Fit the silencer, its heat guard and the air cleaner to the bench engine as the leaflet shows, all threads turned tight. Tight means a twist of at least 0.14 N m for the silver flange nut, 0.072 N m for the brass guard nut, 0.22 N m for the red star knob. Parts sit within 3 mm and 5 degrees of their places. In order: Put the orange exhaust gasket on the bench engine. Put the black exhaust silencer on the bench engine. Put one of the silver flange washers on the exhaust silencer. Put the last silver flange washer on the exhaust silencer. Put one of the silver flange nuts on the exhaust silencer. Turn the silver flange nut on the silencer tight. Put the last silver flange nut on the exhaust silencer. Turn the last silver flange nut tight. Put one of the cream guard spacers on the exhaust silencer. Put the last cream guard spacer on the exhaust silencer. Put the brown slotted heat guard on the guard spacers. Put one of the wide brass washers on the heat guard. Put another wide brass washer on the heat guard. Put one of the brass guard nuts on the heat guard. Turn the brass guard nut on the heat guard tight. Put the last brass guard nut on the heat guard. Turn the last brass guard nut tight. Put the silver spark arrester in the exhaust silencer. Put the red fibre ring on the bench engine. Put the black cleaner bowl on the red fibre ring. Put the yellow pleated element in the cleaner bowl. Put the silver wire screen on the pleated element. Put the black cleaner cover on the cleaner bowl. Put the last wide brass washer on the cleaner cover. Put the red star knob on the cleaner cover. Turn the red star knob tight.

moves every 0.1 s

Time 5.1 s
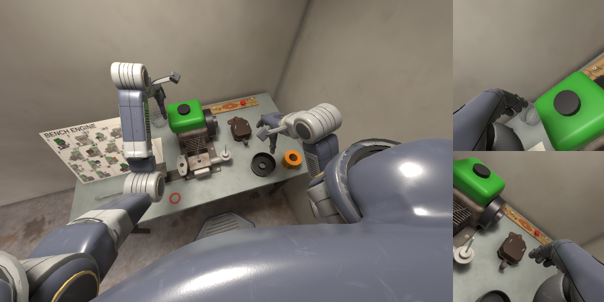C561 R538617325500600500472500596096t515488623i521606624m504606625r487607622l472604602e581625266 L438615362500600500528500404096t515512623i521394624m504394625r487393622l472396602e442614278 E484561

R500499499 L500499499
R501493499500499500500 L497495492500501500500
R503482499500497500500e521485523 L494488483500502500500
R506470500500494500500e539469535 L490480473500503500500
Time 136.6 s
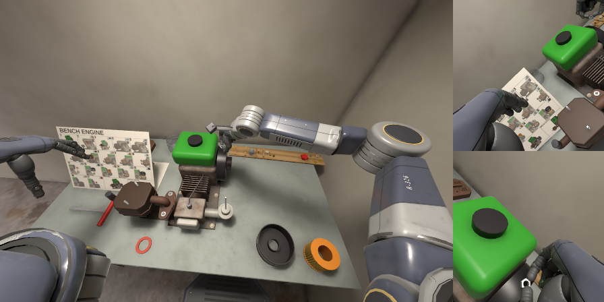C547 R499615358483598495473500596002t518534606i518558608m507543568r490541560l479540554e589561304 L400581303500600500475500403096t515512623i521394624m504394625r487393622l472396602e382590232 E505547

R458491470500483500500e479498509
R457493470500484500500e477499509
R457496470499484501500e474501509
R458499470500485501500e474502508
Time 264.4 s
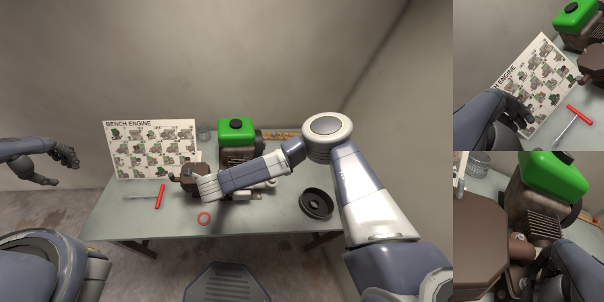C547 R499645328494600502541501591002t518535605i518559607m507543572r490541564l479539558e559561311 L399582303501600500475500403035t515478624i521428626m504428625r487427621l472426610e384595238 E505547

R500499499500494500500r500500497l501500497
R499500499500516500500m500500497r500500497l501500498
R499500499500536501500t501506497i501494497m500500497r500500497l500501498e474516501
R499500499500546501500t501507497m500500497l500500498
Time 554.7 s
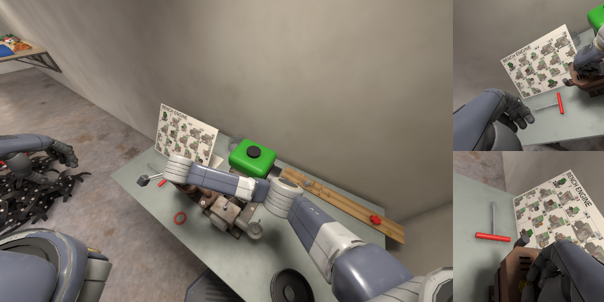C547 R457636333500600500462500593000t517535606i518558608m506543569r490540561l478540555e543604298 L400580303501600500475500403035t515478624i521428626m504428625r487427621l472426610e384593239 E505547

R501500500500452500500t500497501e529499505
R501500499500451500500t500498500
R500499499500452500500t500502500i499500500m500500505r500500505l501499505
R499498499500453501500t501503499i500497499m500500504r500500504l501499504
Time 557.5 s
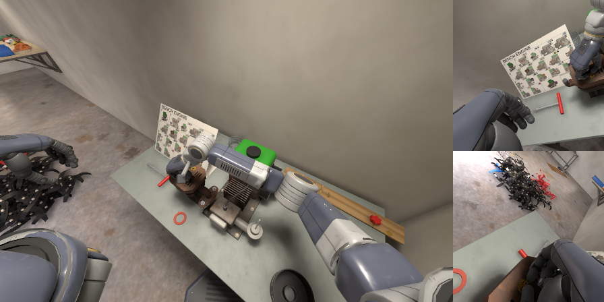C547 R456636333500600500407500536000t517536605i519557607m506544570r491540562l479540556e552601301 L400580303501600500475500403035t515478624i521428626m504428625r487427621l472426610e383593239 E505547

R502500498500546500500m500500497l500500498
R502500498500548500500m500500497r499500497l500500498
R501500498500549500500t501505498i501495498r500500498
R501500498501543500500t500502499i500498499m500500501r500500501l501500500
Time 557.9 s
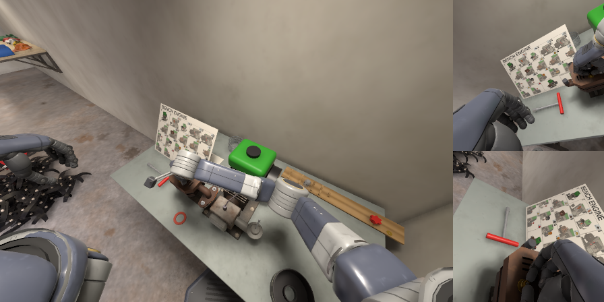C547 R457636333500600499446501584000t517536606i519557607m507544567r490540560l479540554e547605298 L400580303501600500475500403035t515478624i521428626m504428625r487427621l472426610e383593239 E505547

R501500498501534500500t500499500i500501500l501500501
R501500498500519499500t500498500i499503500
R501500499500507499500t501496501i500503500l500500501
hold
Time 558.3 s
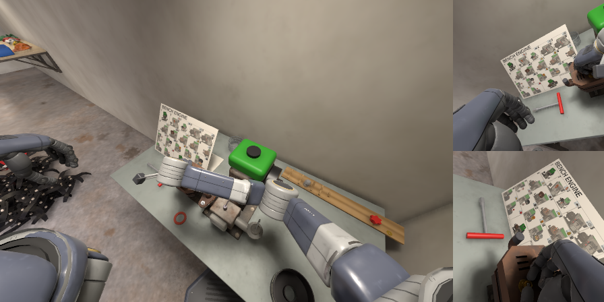C547 R457636333500600500476500597004t517533606i518559607m507544569r491540561l479540555e540605296 L400580303501600500475500403035t515478624i521428626m504428625r487427621l472426610e384593239 E505547

Rt500499500i500502500m500500502r500500501l500500501
Ri500502500m500500503r500500502l500500502
Rt499500500m500500504
R500500499500487500500t500499500i499501500r500500502l500500502e510499503
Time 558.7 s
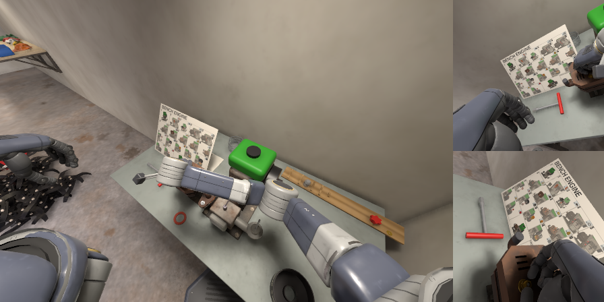C547 R457636333501600500473500596005t517533606i518562607m507544572r491540563l479540557e540605296 L400580303501600500475500403035t515478624i521428626m504428625r487427621l472426610e383593239 E505547

R500500499500465500500t500499501m500500502r500500502l500500502
R501499499500452500500
R501499499500450500500r499500502
R500499499500451501500t500505500i500496501l500500501e517492507
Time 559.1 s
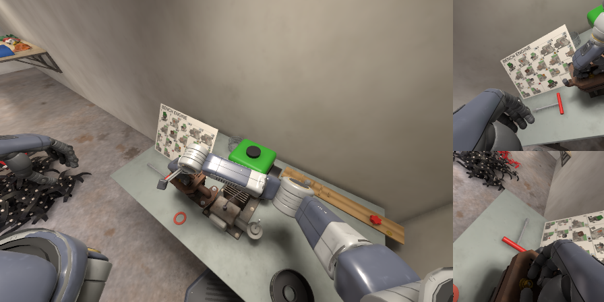C547 R456637333501600500418501557006t517532607i518562607m507543574r490540565l479540559e550605298 L400580303501600500475500403035t515478624i521428626m504428625r487427621l472426610e383593239 E505547

R499499500500453501500
R499499500500455501500i500495500e498485509
R499498499500463501500t500498499i500499499
R500498499500476501500t501501498i501498498m500500499r500500499l500500499
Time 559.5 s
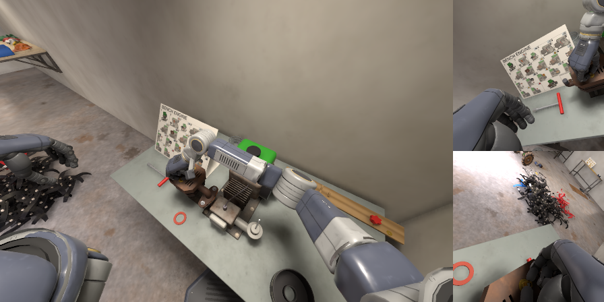C547 R456636333500600501400500500002t517534607i518558608m507543574r490540566l479539560e551599302 L400580303501600500475500403035t515478624i521428626m504428625r487427621l472426610e383593239 E505547

R501499499500499501500t501504497i501495497m500500497r500500497l500500497e501497502
R501499499500523500500t501506497i501495497l501500497e510503499
R502499498500537500500t500503499i500498499m500500497r500500497e508512494
R502499498500543500500t500504499i500497499m500500497r500500497l501501498
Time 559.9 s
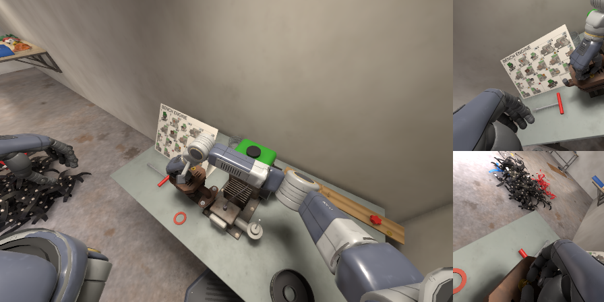C547 R456636333501600500407500536000t518536605i519557607m507544570r490540563l479540557e553601301 L400580303501600500475500403035t515478624i521428626m504428625r487427621l472426610e383593239 E505547

R502499498500546500500t501505498i501495498m500500497l501500498
R502500498500548500500m500500497r500500497l500500498
R501500498500548500500t501504498l500500499
R501500498500543500500t500501499i500498499m500500501r500501500
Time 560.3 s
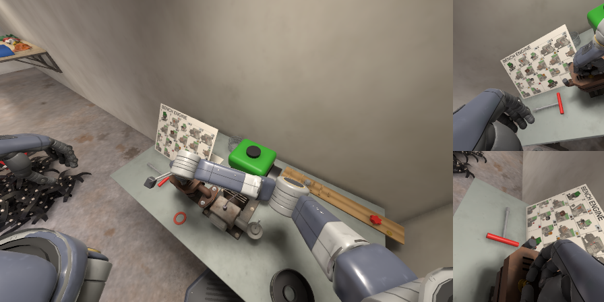C547 R457636333500600499453501588000t518536605i519557607m507544567r490540560l479540554e547604298 L400580303501600500475500403035t515478624i521428626m504428625r487427621l472426610e383593239 E505547

R501500498501530500500t500499500i500501500r500500502l500500501
R500500498501496499500t500498500i500503500e502497502
R500500499500463499500t500497501i499504500r500500501
R502500501500451499500t500497501
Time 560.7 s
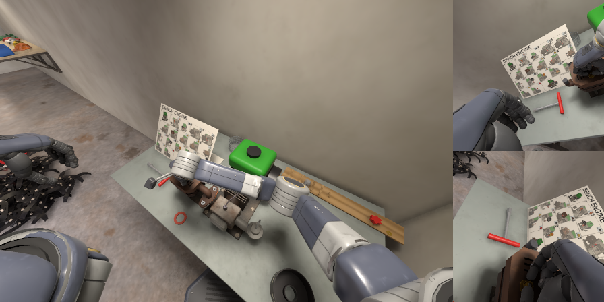C547 R457637333501600500437501577003t517533606i518560607m507544569r490540562l478540555e548604299 L400580303501600500475500403035t515478624i521428626m504428625r487427621l472426610e384593239 E505547

R502499500500451500500t500499500i500500501m500500503r500500502l501499503
R500498500500452501500t500501500i500499500m499500506r500500504l501499504
R499499499500453501500t501504499i501497499m500500504r500501503l500500503e503486509
R499499499500458501500t500504501i500496500m500500503r500501503l500500502
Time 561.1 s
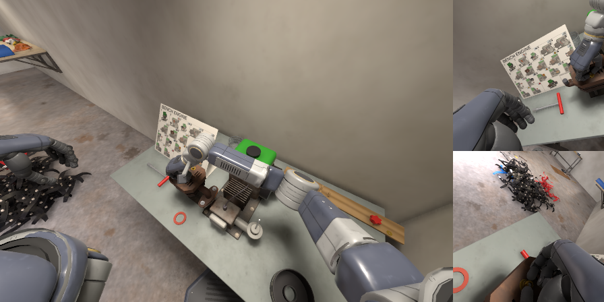C547 R456637333501600500402501517002t518534606i519559607m506543573r490540565l479539559e553600301 L400580303501600500475500403035t515478624i521428626m504428625r487427621l472426610e383593239 E505547

R500498500500469501500t500500501i500499500e491487506
Rt500501499i500499499m499500500r499500500l501500500
R501499499500511500500t500505497i501496497m500500497r500500497l500500497
R502500498500531500500t500507496i501494497l501500497e509512494
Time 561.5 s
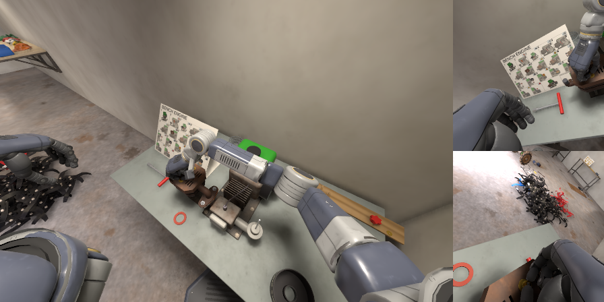C547 R456636333501600500401501513000t518535606i519557607m506543572r490540564l479539558e552598302 L400580303501600500475500403035t515478624i521428626m504428625r487427621l472426610e383593239 E505547

R502500498500542500500m500500497r500500497e502522487
R502500498500547500500t501507497i501494497m500500497r500500497l501501497
R502500498500550500500i501493497m500500497
R502500498500551500500t501506498i501494497l500500498
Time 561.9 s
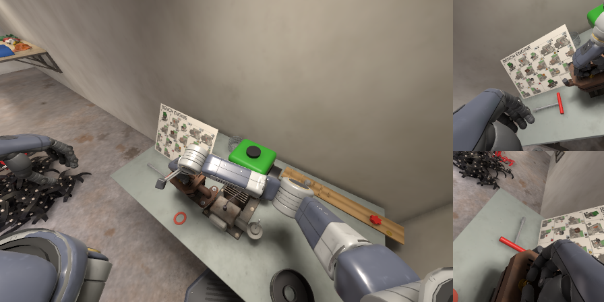C547 R457636333500600499434500575000t517536606i519557607m506543569r490540561l479540555e550605298 L400580303501600500475500403035t515478624i521428626m504428625r487427621l472426610e383593239 E505547

R501500498500546500500t500502499i500497499m500499500l500499500
R501500498501537499500t500499500i500500499m500500502r500500502l500500502
R501500499501507499500t500498500i500502500l500500502
R500500499500471499500t500497500i500503500e520499505
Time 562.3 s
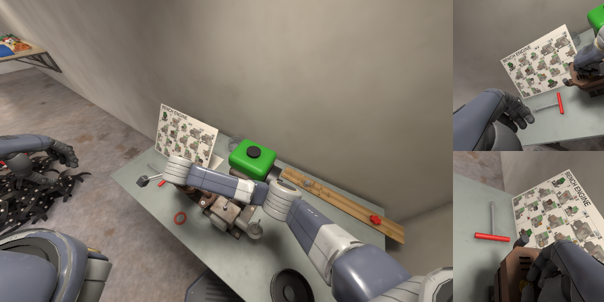C547 R457636333500600500464500593000t517535606i518558607m506543570r490540562l479540556e543606296 L400580303501600500475500403035t515478624i521428626m504428625r487427621l472426610e384593239 E505547

R501500500500453500500
R502499500500451500500
R501499500500452500500t501503501i500498501m500500504r500500503l500499503
R499499499500453500500t501502500i500498499m500500503l500500502
